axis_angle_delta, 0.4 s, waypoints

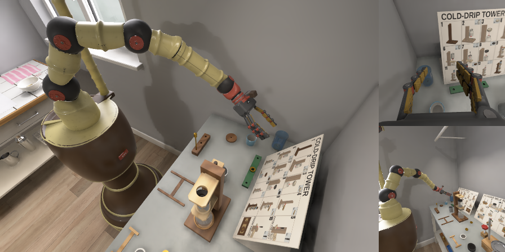R 810 358 176, 84 -18 -52, -19 -98 3, 80. Base. Camera 827 -278 838, -39 56 -74, 87 49 -8

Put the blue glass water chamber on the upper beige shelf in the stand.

position: 2.8 5.5 -4.3; rotation: 0.08 0.19 0.98 15.9
base: 0.0 0.0 0.0
